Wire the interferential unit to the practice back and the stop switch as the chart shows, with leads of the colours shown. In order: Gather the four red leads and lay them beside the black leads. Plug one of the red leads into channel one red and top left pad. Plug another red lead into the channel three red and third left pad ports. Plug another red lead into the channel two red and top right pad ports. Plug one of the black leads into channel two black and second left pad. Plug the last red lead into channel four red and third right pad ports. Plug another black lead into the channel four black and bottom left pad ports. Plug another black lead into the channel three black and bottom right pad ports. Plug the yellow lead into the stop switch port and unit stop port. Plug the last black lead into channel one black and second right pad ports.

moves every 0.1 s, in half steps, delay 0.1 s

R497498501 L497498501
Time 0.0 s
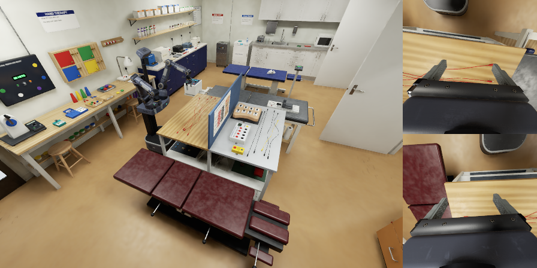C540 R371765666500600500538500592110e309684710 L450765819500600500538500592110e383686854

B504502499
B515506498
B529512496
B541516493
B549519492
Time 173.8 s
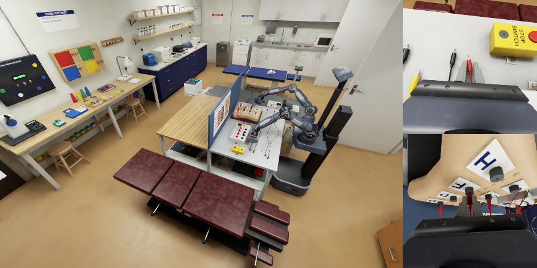C540 R662793730435572476535500406011e770722719 L624818557470570435409500542014e695721582

hold
hold
hold
hold
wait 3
L503478499
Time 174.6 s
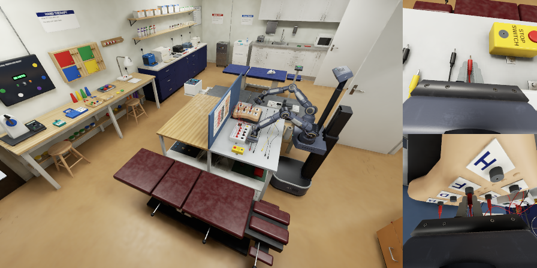C540 R662793730435572476535500406011e770722719 L624818558471571435409500542010e695721582

L500454500502500501500
L495430503511494504500
L490416505519486506500
L485410508525480508500
L482414509529478509500
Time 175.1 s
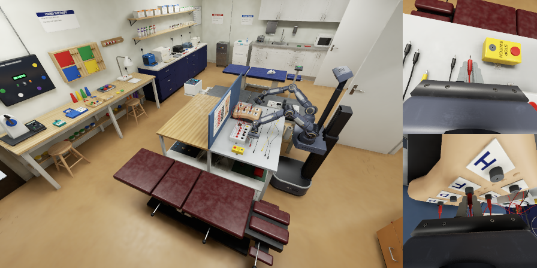C540 R662793730435572476535500406011e770722719 L622802559472576441407493535010e699713577

L480412510530478510500
L480412510529480509500
L480410510529480509500
L482414511529480509500
L477414514528478511500
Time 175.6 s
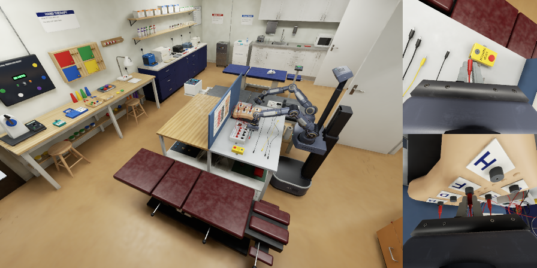C540 R662793730435572476535500406011e770722719 L616778562476588459403479512010e704706568

L472414521530478512500
L466426529529480509500
L463434538529480509500
L478450548529480509500
L496462551528478511500
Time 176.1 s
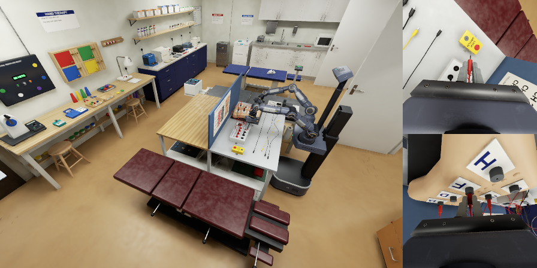C540 R662793730435572476535500406011e770722719 L607757570474594479406470485010e700710567

L501476557528478511500
L496488558529480509500
L491498562530480510500
L485502567530480510500
L481508574530480510500
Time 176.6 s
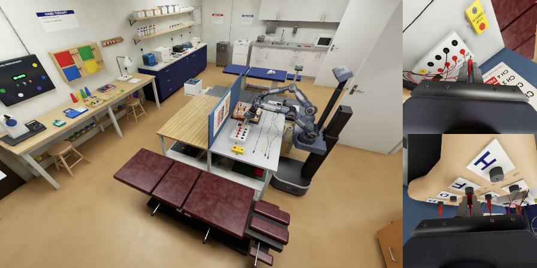C540 R662793730435572476535500406011e770722719 L605753586467594500415470458010e700710569

L476516581530480512500
L473524584528478511500
L471532585529478509500
L469534583530480510500
L473534579530480512500
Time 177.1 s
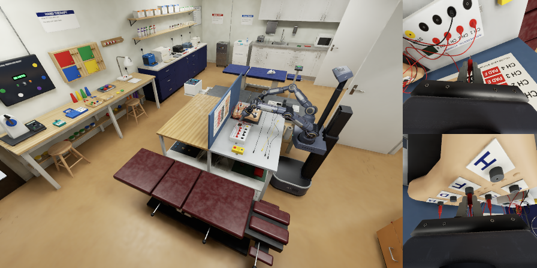C540 R662793730435572476535500406011e770722719 L597760609458589517428478434010e697715574

L500534573528480511500
L530532564528480511500
L551530558530480512500
L558532556529480509500
L549526545523484507500
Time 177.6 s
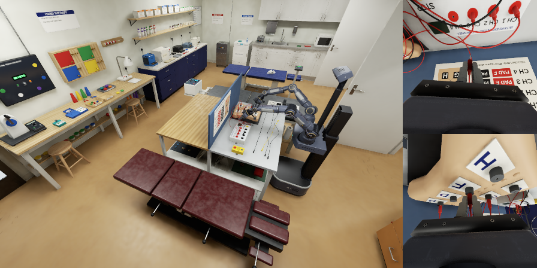C540 R662793730435572476535500406011e770722719 L602770628444577531444493417010e702709575

L534518532515490505500
L519508514508494502500
hold
hold
hold
L507510498
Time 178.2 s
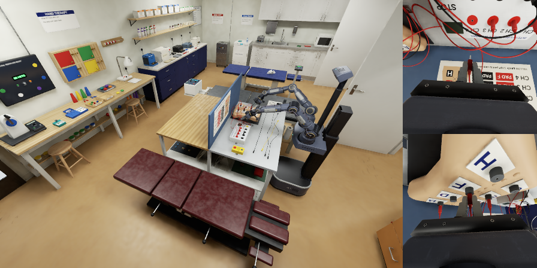C540 R662793730435572476535500406011e770722719 L608773634440572534451500413010e708703578

L512524495
L513540494
L511554493
L503560497
L497556501
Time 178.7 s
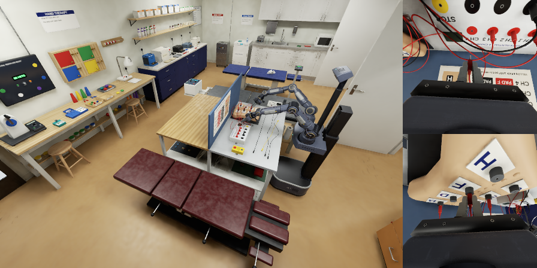C540 R662793730435572476535500406011e770722719 L610782633440572534450500413010e707704578

L500546500
L508536496
L513524494
L514514494
L509506497
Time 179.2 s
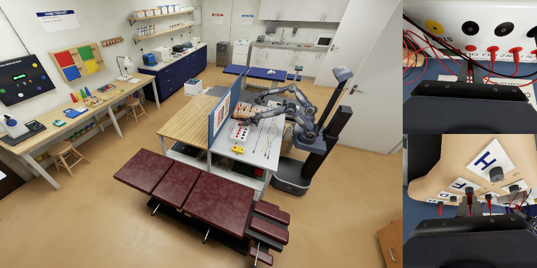C540 R662793730435572476535500406011e770722719 L611794633440572534451500413010e703709580

hold
hold
hold
L503504499
L503510499
L503512499
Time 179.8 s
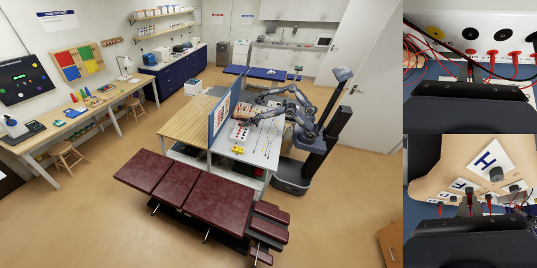C540 R662793730435572476535500406011e770722719 L612796633440572534450500413010e703709580

L501510498
L501510498
L503508499
L503506499
hold
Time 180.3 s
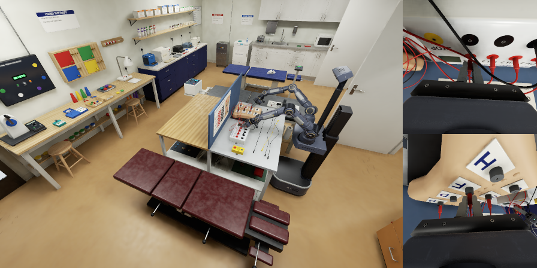C540 R662793730435572476535500406011e770722719 L611799633439572534451500413010e702710581

hold
L503512499
L504522499
L505526497
L505528497
hold
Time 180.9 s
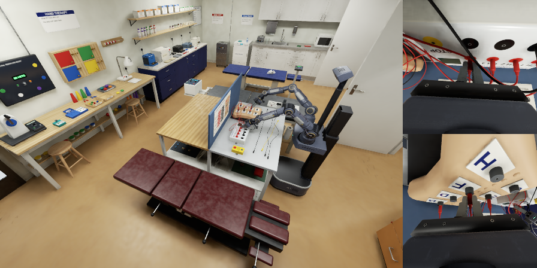C540 R662793730435572476535500406011e769722719 L611800633438571535451500413010e702711581

hold
L505510497
L503504499
L503498499
L503494499
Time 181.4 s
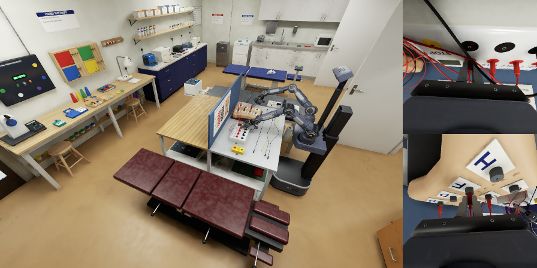C540 R662793730435572476535500406011e769722719 L611801633439571534451500413010e701711582

hold
hold
R503498499500500500500
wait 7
R503498499500500500515 L503494499502500501516
hold
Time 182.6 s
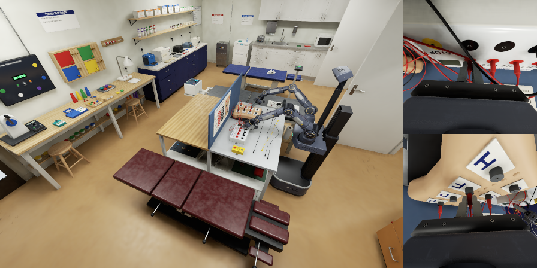C540 R662793730435572476535499406011e770722719 L611801633440572534451500413010e701711581

hold
hold
hold
hold
hold
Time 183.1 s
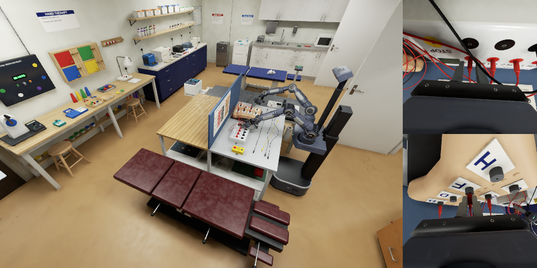C540 R662793730435572476535499406011e769722719 L611800633440572535451500413026e701711581

hold
hold
hold
R504494499 L505496497
R516480503 L516484490
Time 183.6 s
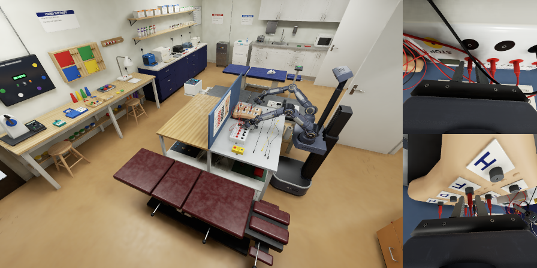C540 R662793730435572476535499406026e769722719 L611801633440572535451500413026e701711581

R530466510502500501500 L529468482498502499500
R548454515505498497500 L537452470494504500500
R555452518507496492500 L538446460486508498500
R548464513511494487500 L529452455479516493500
R537476510514492483500 L517462453473520491500
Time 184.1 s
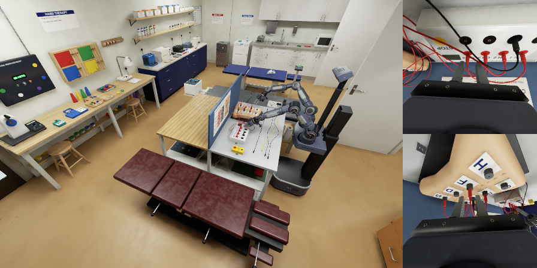C540 R673783734439576477536502407026e777714718 L619790625442575532446494416026e708702576

R533482508516490482500 L509466452471522491500
R537482510516490482500 L511466453471522491500
R541484511519490481500 L512468449471520491500
R544488512519490481500 L513472447471520493500
R548494513519490481500 L514480444471522493500
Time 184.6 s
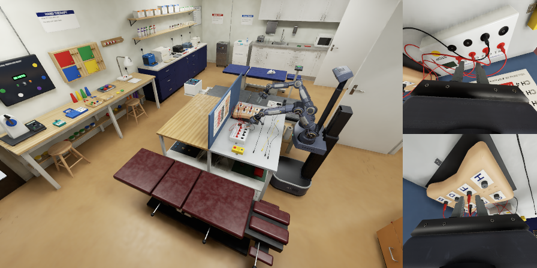C540 R683779737455588486546509412026e778707712 L622781612454586520430479432026e712698567

R548500513519490479500 L514486442471522491500
R544504514517490480500 L513494441471520491500
R543508511517490480500 L511500438471520493500
R542510513516490482500 L512506437471522493500
R540510513516490482500 L513508439471522491500
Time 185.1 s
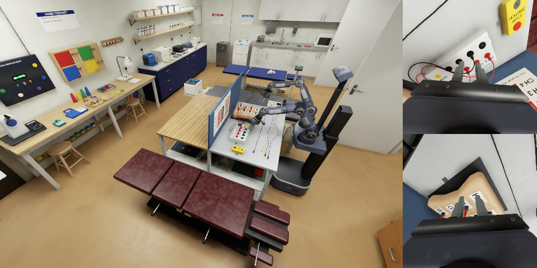C540 R695780741473596498556514419026e779703708 L625779596463593504416469456026e713696563

R542512513519490481500 L513514439471522491500
R542514513519490481500 L511516440471520493500
R543516511517490480500 L513518441471520493500
R544518514517490480500 L513516441471522493500
R542516513519490481500 L511516440471520491500
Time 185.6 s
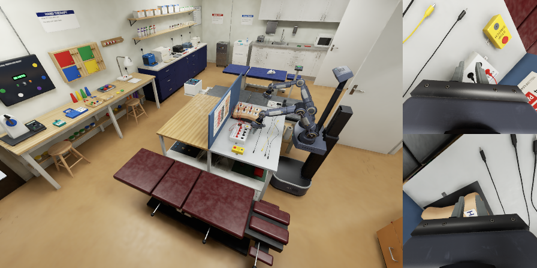C540 R706784744490599512567515427026e779700705 L628784580469594485407467484026e713697561

R542516513519490481500 L511516440471520491500
R540516513519490481500 L513518441471522493500
R538518512519490481500 L512518443471522493500
R538522512519490481500 L509520444471522493500
R538524514519490481500 L508526448471520493500
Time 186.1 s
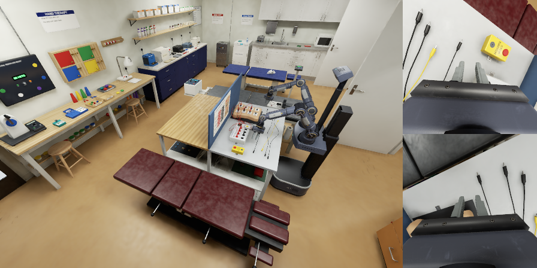C540 R717790748506596529576514437026e778698702 L630789563471589465404474512026e712698561

R538530514519490479500 L508530454473520491500
R536536513522488478500 L508534463473520491500
R530540512523486474500 L506540468473520493500
R524542510523486474500 L503544476473520493500
R518546508524488476500 L502546480473520493500
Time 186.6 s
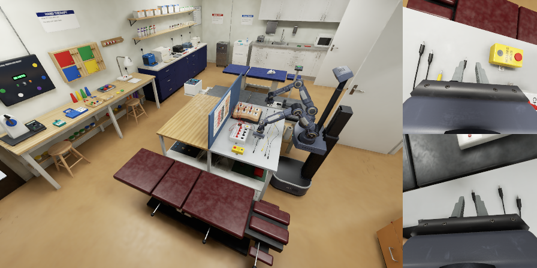C540 R726799752522585549586508449026e771700699 L632799552469580448408487536026e708701565

R515544507522488478500 L502544486475518494500
R513534506519490481500 L503534490480516496500
R510522503512494487500 L502522492486510498500
R504508499 L503510497492504498500
R503502499503500499500 L503502499498502499500
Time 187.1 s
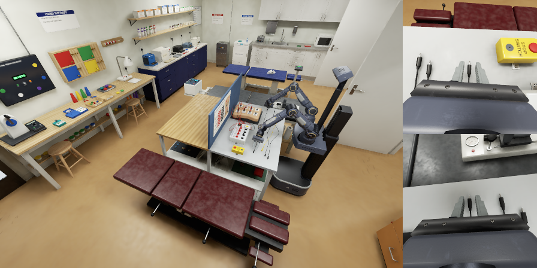C540 R729809754530571564590500457026e758707695 L632809549465571439413500550026e703707573

hold
hold
R499522502500498500500 L499524502500496500500
R496546501 L499546502500494500500
R496542501 L501542503500496500500
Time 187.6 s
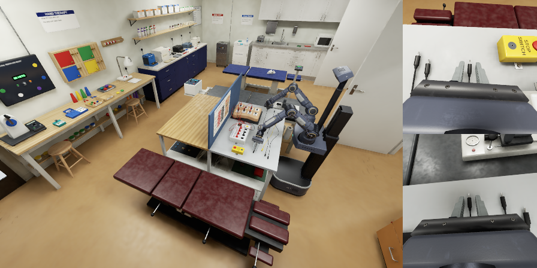C540 R728813754530570564591500458026e757709695 L632813549466571438413500548026e701709574

R501526498 L502526501
R503512497 L504514499
R503506499
L503500499
hold
R502500501498498499474 L503500499500500500474
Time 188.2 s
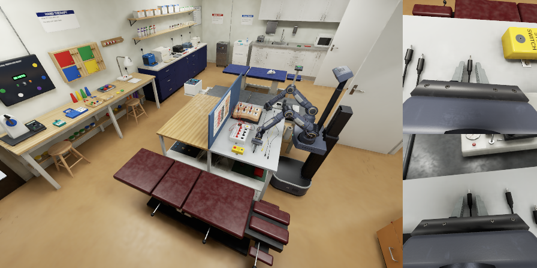C540 R728818754530570564591500458026e753714696 L632818550466571438412500548026e698714576

hold
hold
hold
R503500499
hold
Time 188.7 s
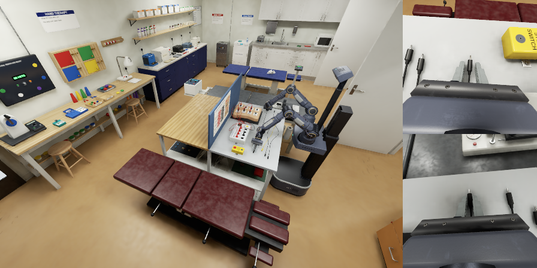C540 R728818754529571564591500459011e753714696 L632818550466571438412500547017e698714576

hold
hold
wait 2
R500480494 L503480505
R496456486499502502500 L505456512502498501500
R488428479493506510500 L505428523511494499500
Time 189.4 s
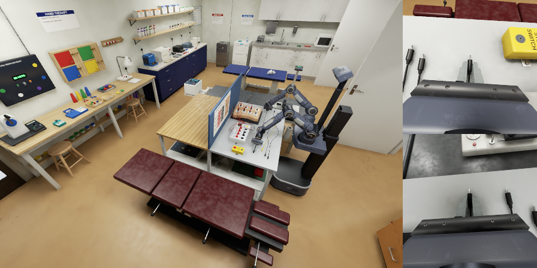C540 R728817753530571564591499459011e754713695 L632817550466571438412500548011e699713576

R480408477484508516500 L503408530521492498500
R476396476481510521500 L500396534528490498500
R476398476481512521500 L499398535528488496500
R474402475479512521500 L497400535528486496500
R474398475478512522500 L497398537530486499500
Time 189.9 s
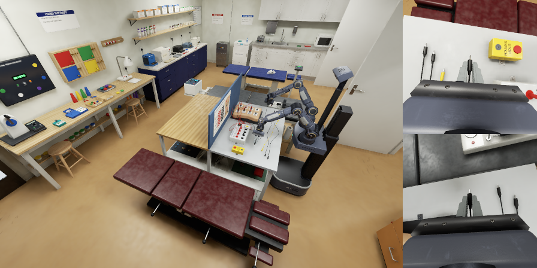C540 R722793747522582552587507451011e769699694 L632793558472582450408493540011e710700566

R474398475478512522500 L499398535530488499500
R474400475481512521500 L499400535528488498500
R472398474481512521500 L497398537530488499500
R472398474478512522500 L497398537530488497500
R473402473478512522500 L496402539528488496500
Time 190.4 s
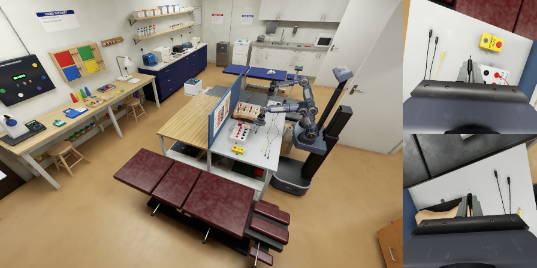C540 R714764740508594532578514439011e781692693 L631764569478594472404485525011e717694559

R465400470480512523500 L496402545528488498500
R455406465481512521500 L493406554528488498500
R444414459479512521500 L491414567530488499500
R430432455478512522500 L493434580530488499500
R418446449480512523500 L498446592530488499500
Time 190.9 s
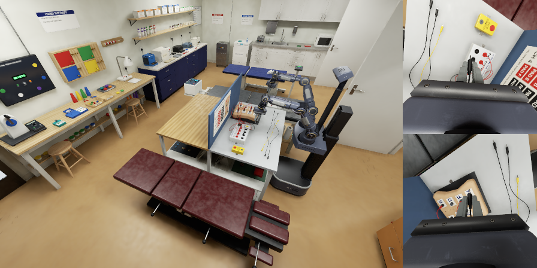C540 R702738731491599513567516428011e780692693 L629738583482598497402483509011e713697562

R409466444480512523500 L507466597528488498500
R405486442480512523500 L510486600528488498500
R407506443480512523500 L500508599528488498500
R411522442480512523500 L486526596530488499500
R427540452481510521500 L471548585530488499500
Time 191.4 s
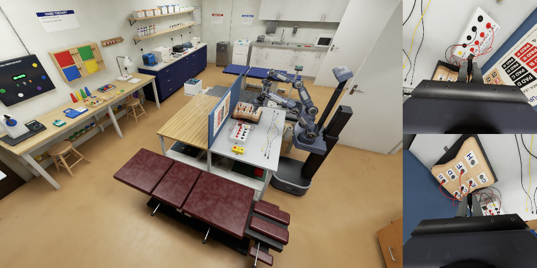C540 R677731716470595496555514418011e764700692 L629731609483596521401484493010e709701571

R449554463484510518500 L459564569528490498500
R469568473484510518500 L461580550526490498500
R485576481483508520500 L469590532527488500500
R500582485483510520500 L486596517529488501500
R509584490484510518500 L501600504529488501500
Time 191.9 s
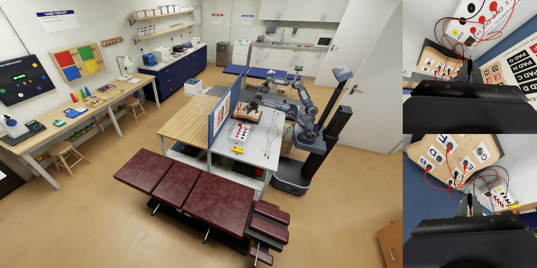C540 R663747706453587484545509411011e767700695 L620750627482588543403490479010e702708570

R513590494483510520500 L504604499530488499500
R513588494483510520500 L505604497528488498500
R515584492484508516500 L508598494523490499500
R518578491490506512500 L513588492517492499500
R522572490 L519578492508496501500
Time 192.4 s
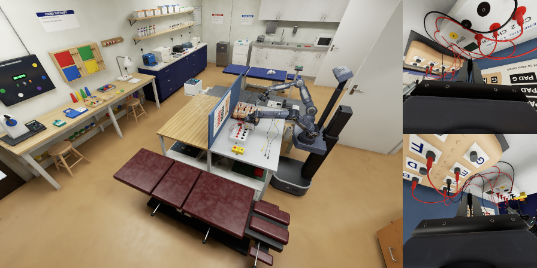C540 R665771704437574477536501407011e776701704 L620778628477575563406499467010e700711556

R524564491497500501500 L522566490
R519548493 L519548492
R514534496500500500500 L514532494
R508516496 L508516496
hold
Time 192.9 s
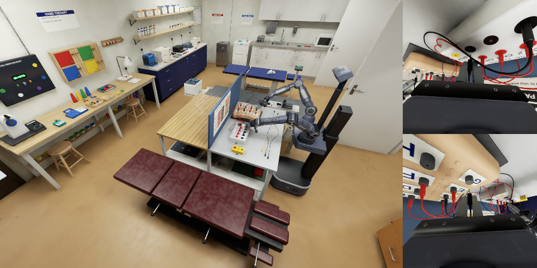C540 R670786702435572476534500406011e777706710 L625795626476572565406500466010e698716551

L503498499
hold
hold
R504506501 L502504501502500501500
R504512499499500502500 L502510501
R503514499 L502512501502500501500
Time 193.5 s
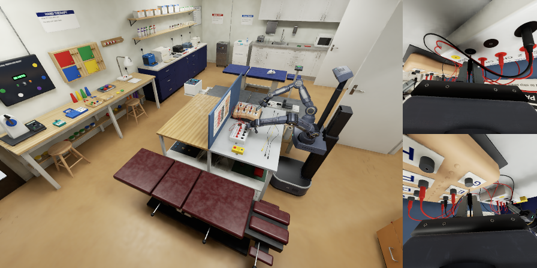C540 R670788702435572476534500406011e776706710 L625796626476572565406500465010e697717550

R503510499 L503512499
R503508499 L503510499
R503508499 L503508499
R503508499 L502508501
hold
